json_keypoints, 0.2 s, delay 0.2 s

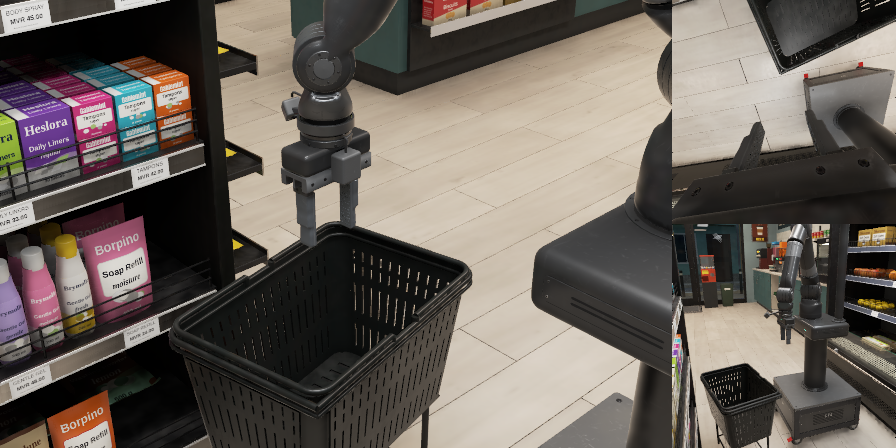R 352 357 812, 0 0 -100, 6 -100 0, 59. Camera -465 1041 1386, 67 -57 -47, -66 -76 -2
{"arm": {"points": [353.0, 356.8, 931.7, 350.1, 396.1, 811.6, 354.8, 317.0, 811.7]}}

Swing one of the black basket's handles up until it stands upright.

{"arm": {"points": [424.8, 368.5, 870.7, 422.6, 391.7, 750.6, 427.7, 344.7, 750.7]}}
